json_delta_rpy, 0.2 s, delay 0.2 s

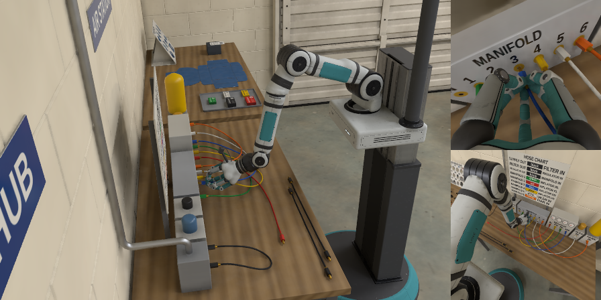R 725 52 64, 85 -19 -48, -52 -24 -82, 6, tips 0 -10 140, 10 -4 143, 9 7 142, -9 8 142, -11 -4 143. Base. Camera 804 1659 1118, -9 -87 -49, -99 13 -5

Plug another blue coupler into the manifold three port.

{"arm": {"position": {"x": 3.1, "y": -0.1, "z": -0.4}, "grip": 0.09}}
